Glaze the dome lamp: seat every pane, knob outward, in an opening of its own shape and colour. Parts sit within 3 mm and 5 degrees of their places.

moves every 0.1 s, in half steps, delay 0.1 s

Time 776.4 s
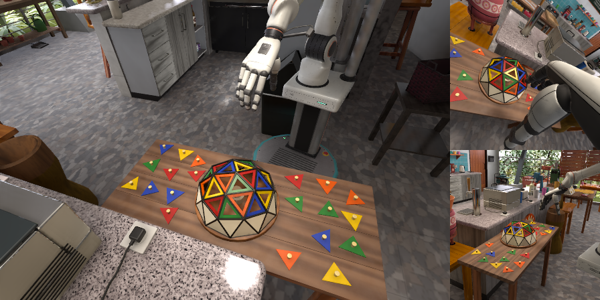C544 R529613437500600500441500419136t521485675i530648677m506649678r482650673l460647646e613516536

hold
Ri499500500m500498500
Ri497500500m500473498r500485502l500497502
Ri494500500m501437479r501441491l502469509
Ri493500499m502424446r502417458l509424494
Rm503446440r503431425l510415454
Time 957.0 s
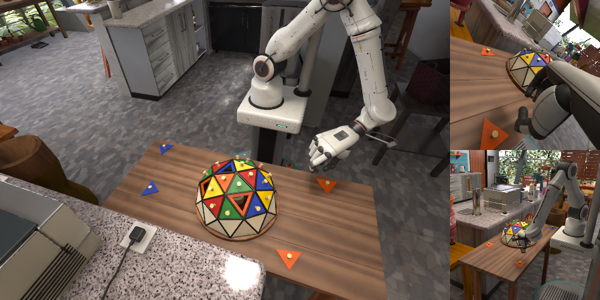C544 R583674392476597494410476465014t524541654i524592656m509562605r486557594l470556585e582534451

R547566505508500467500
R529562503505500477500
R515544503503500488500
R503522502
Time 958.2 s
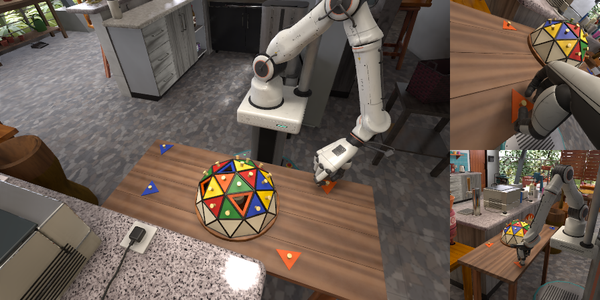C544 R595693393500600499406499465014t524541654i524592656m509562605r486557594l470556585e586540446

Rt500502500i500495500
R499498502i500495500
Rt500502500i501495500
Rt500503500i501495500
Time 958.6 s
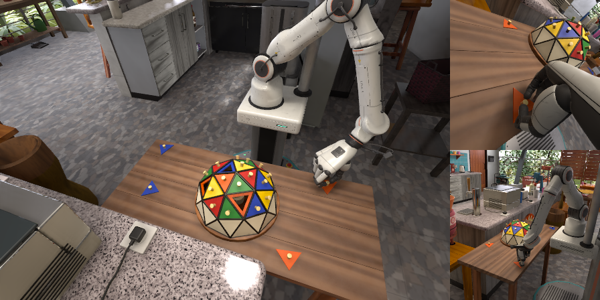C544 R595694393500600499406499465005t525547654i525584657m509562605r486557594l470556585e587541445

Rt500504500i501495500
Rt499500500i500498500
Rt500501499i500498498m500500499r500500499l501500499
Rt500502498i500497497m500499495r500500496l501500496
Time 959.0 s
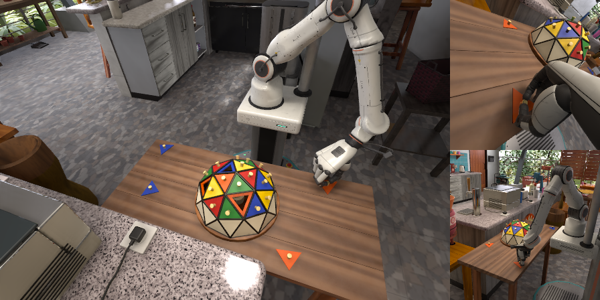C544 R595694393500600499406499465001t524549655i526581657m509562605r486557594l470556585e587541445

R499494502
R497484501t501504499i501497499m500500495r500500496l501501496
R496468499m500500495r500500496l501501496
R492452497r500500496
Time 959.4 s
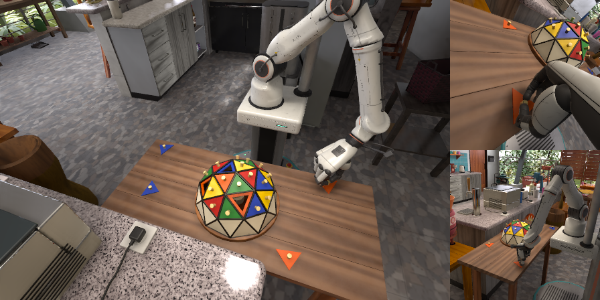C544 R595694393500600499406499465000t524549654i526580656m509561601r486557590l470556581e586540446

R482434491503498499500i500496499m500500496r500501496l500501497
R467420481506496502500m500500496r499501496l500501497
R454416472511494502500
R444422465515492503500t500504499m500501497r499502498l500501498
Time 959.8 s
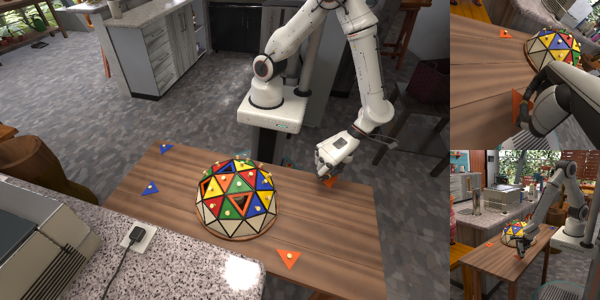C544 R591679391500600501407500463000t525549654i526580657m509561594r486557584l470558576e577532451

R437428461518490502500
R431432455518488502500
R425440453518490502500m500501500r500502499
R424446452518490502500
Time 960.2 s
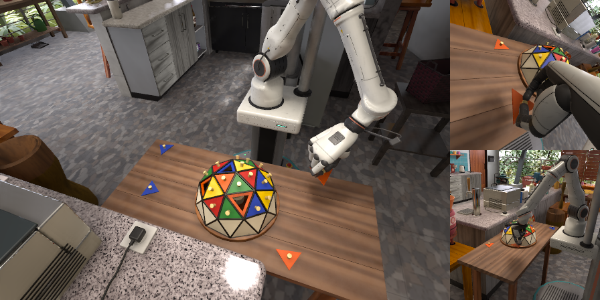C544 R578663383499599514410505456000t524549655i526580657m509562592r486559582l469559574e564525454

R419452452518490502500
R418458451517490504500
R414462449517488504500
R413468447518488502500
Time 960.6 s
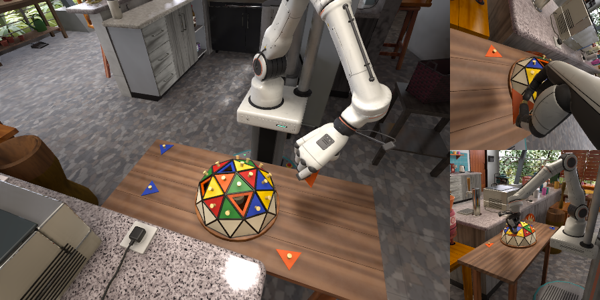C544 R561652373498596528414512451001t524549655i526580657m509563592r486560582l469559574e556524453

R411474449517490499500
R408480447517490499500
R409486450516490501500
R410492451516490501500
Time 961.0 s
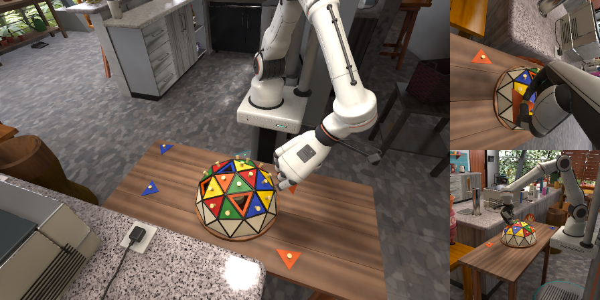C544 R541646362496591541418521446001t524549655i526580657m509563592r486560582l469559574e550526445

R408500451517490499500
R406508453517490499500
R408518459516492498500
R412528466513494499500
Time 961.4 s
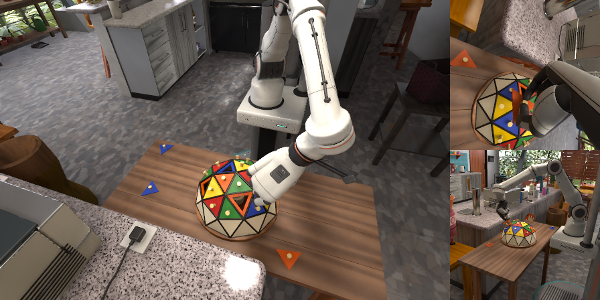C544 R521646352494584554423530444001t524549655i526580657m509563592r486560582l469559574e543534433

R424538481507494500500
R448544499502496501500
R472534510499498502500
R490516508
